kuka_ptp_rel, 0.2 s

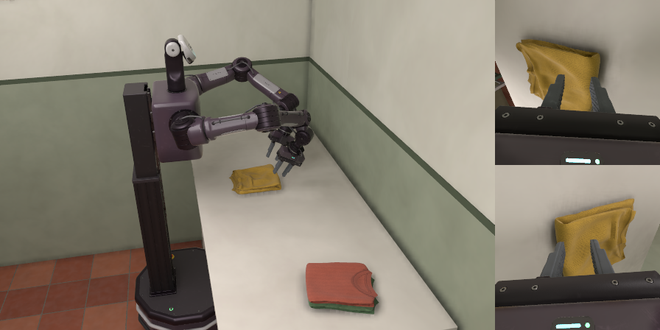R joints 104 15 -122 75 -72 48 57, 466 -76 83, -45 16 -88, -89 -3 45, 36. L joints 105 14 -123 75 -71 49 58, 467 72 84, -45 -15 -88, 89 -3 -45, 36. Torso joints 681. Base. Camera 66 -1735 1087, 13 86 -49, 99 -17 -2

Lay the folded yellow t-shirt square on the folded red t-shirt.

R: PTP_REL {A1 -0.90, A2 -3.02, A3 -2.38, A4 -5.18, A5 -0.57, A6 2.51, A7 -2.67}
L: PTP_REL {A1 -1.06, A2 -3.87, A3 -2.88, A4 -6.26, A5 -0.86, A6 3.72, A7 -3.39}
